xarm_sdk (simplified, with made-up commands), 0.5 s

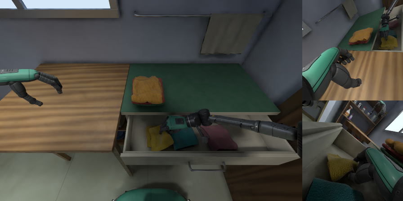R 432 -69 687, -1 46 -89, -2 89 46, 7, tips 15 32 124, 16 65 126, 6 43 72, -9 40 64, -21 40 58. L 445 375 962, 0 -26 -97, -65 74 -20, 60, tips 15 -9 125, 21 -84 125, 4 -84 125, -13 -84 121, -28 -87 109. Base. Head 0 41. Camera 141 0 1286, 66 0 -75, 0 -100 0
right.set_servo_cartesian([432.1, -69.4, 686.8, 152.5, 0.0, -178.9])
right.set_gripper_position(63)
right.move_thumb(15.1, 32.3, 124.2)
right.move_index(15.5, 65.5, 125.8)
right.move_middle(6.2, 43.4, 72.3)
right.move_ring(-9.5, 40.1, 64.1)
right.move_little(-20.9, 39.6, 57.7)
left.set_servo_cartesian([445.0, 375.5, 961.6, -168.5, -9.4, -140.5])
left.set_gripper_position(528)
left.move_thumb(15.1, -9.4, 124.6)
left.move_index(20.9, -83.8, 125.0)
left.move_middle(3.9, -84.3, 125.2)
left.move_ring(-12.8, -84.3, 121.3)
left.move_little(-27.9, -86.8, 109.4)
base.move(0.0, 0.0, 0.0)
head.move(-0.1, 41.2)

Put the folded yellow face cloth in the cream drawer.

right.set_servo_cartesian([431.6, -75.5, 698.5, 152.4, -0.1, -178.9])
right.set_gripper_position(47)
right.move_thumb(15.3, 33.6, 123.8)
right.move_index(15.6, 63.5, 125.2)
right.move_middle(6.1, 43.5, 72.6)
right.move_ring(-9.5, 40.1, 65.2)
right.move_little(-20.9, 39.6, 58.2)
left.set_servo_cartesian([445.0, 375.6, 961.5, -168.5, -9.4, -140.5])
left.set_gripper_position(531)
left.move_thumb(15.0, -10.0, 124.6)
left.move_index(20.9, -83.6, 125.0)
left.move_middle(3.9, -83.9, 125.2)
left.move_ring(-12.7, -84.1, 121.3)
left.move_little(-27.6, -86.3, 109.4)
base.move(0.0, -0.2, 0.0)
head.move(-0.1, 41.3)
